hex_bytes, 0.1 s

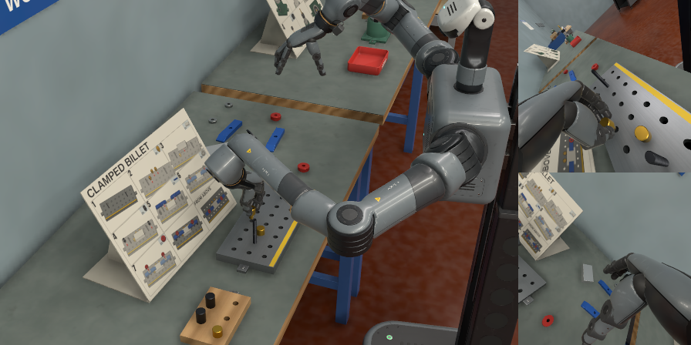R 106 859 1762, 0 100 0, -98 0 18, 96, tips 17 -13 122, 29 106 124, 6 107 125, -18 107 121. L -27 1099 1458, 0 100 2, -44 2 -90, 13, tips 17 -33 123, 25 -62 124, 6 -63 124, -13 -57 121. Camera 2025, 0 56 83, 100 1 0

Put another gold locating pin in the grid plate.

7FF8008008008008000008008008008008008008008008008008008008007FF81680680E800FFF800800800800800800800800800800800800
